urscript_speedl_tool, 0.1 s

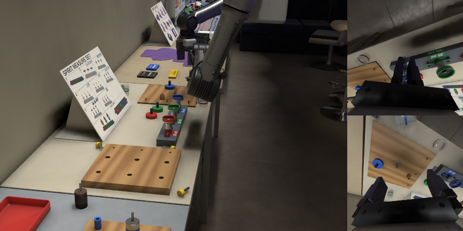R 69 513 2051, 0 100 0, 45 0 -89, 94. L 120 582 1761, 0 100 0, -62 0 -78, 13. Base. Camera 701, 1 36 93, 100 -2 0

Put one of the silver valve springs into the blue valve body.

speedl(in_tool([0.000, 0.000, 0.000, 0.00, 0.00, 0.00]), a=5) # right
rq_move(0) # right
speedl(in_tool([-0.180, 0.051, -0.104, 0.00, 0.00, 0.00]), a=5) # left
rq_move(255) # left
set_base([0.000, 0.000, 0.00])
